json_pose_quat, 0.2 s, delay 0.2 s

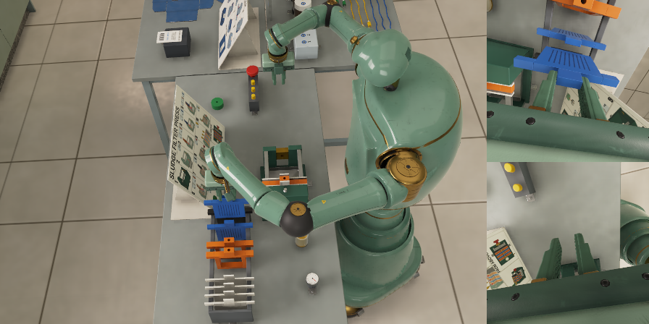R 359 -345 239, -1 -1 -100, -100 0 1, 20. L 554 143 241, 1 -1 -100, 100 -1 1, 31. Base. Camera 423 970 1584, 5 -58 -81, -100 2 -7
{"right": {"position": [0.359, -0.345, 0.239], "rotation": [0.006, 0.706, -0.708, 0.000], "gripper": 0.020}, "left": {"position": [0.554, 0.143, 0.241], "rotation": [0.006, 0.710, 0.704, 0.002], "gripper": 0.031}, "base": [0.000, 0.000, 0.000]}

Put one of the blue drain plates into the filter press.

{"left": {"position": [0.487, 0.096, 0.317], "rotation": [0.004, 0.711, 0.703, 0.001], "gripper": 0.000}}
